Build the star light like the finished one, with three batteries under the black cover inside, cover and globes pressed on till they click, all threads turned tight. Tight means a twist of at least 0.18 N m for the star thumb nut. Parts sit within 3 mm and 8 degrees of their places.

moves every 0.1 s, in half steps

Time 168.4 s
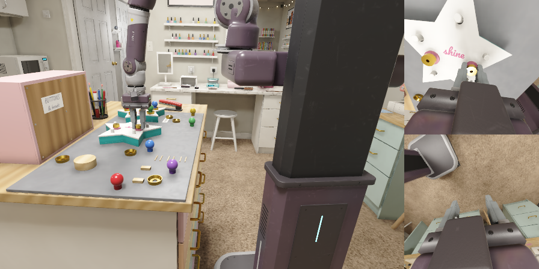C520 R625544513500600500512500599063e623420491 L439573465500600500600500498023e459449456

L502498498500604500500
L502498498500606500500
L502498498500608500500
L500498498500606500500
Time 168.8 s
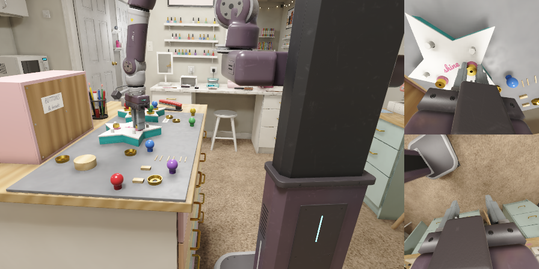C520 R625544513500600500512500599063e623420491 L439573465500600500570500429023e459449456

L500498498500608500500
L500498498500608500500
L500498498500600500500
L500498498500562500500
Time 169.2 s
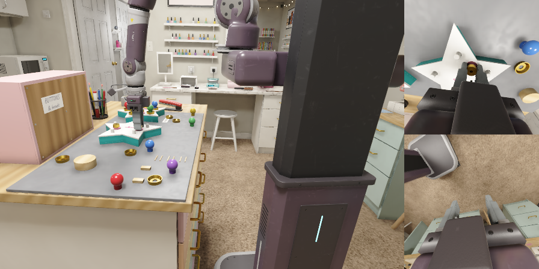C520 R625544513500600500512500599063e623420491 L439573465500600500491500400023e459450456

hold
hold
L500498498500500500500
hold
L500498498500500500510
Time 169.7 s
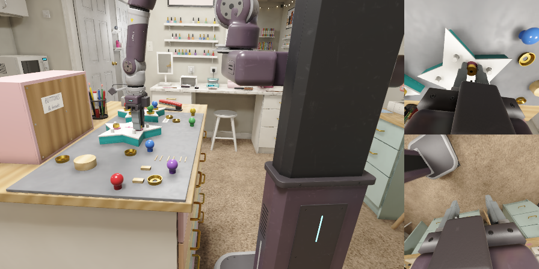C520 R625544513500600500512500599063e623420491 L439573465500600500481500402023e459450456

hold
L502498498
hold
L502498498500492500500
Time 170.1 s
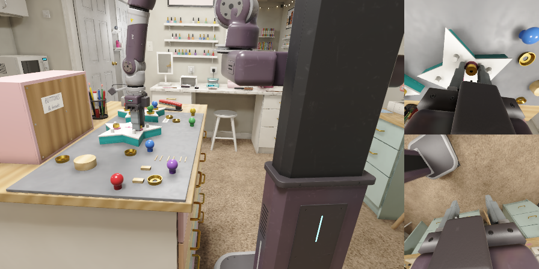C520 R625544513500600500512500599063e623420491 L439573465500600500481500402033e459450456

L502498498500456500500
L502498498500418500500
L502498498500398500500
L502498498500394500500
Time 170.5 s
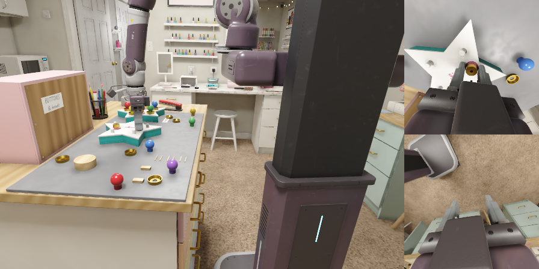C520 R625544513500600500512500599063e623420491 L439573465500600500540500408033e459450456

L502498498500392500500
L502496498500394500500
L502496498500394500500
L500498498500394500500
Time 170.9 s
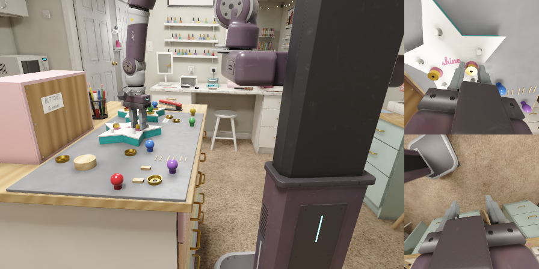C520 R625544513500600500512500599063e623420491 L439573465500600500589500454033e459449456

L500498498500392500500
L502498498500394500500
L502498498500396500500
L502498498500394500500
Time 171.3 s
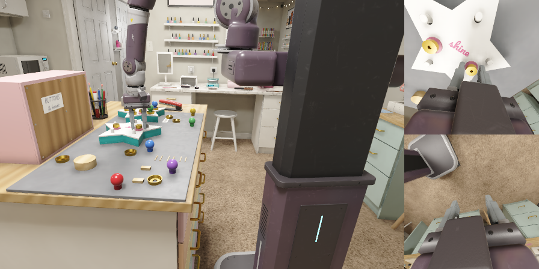C520 R625544513500600500512500599063e623420491 L439573465500600500592500539033e459449456

L502498498500394500500
L502498498500392500500
Re500500502 L502498498500394500500e506502498
L502498498500394500500
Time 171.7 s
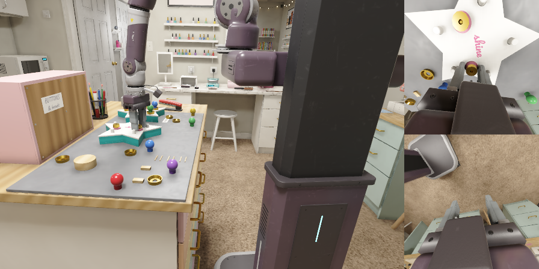C520 R625544513500600500512500599063e623420491 L439573465500600500536500593033e459450456

L502498498500394500500
L502498498500394500500
L500498498500394500500
L500498498500394500500
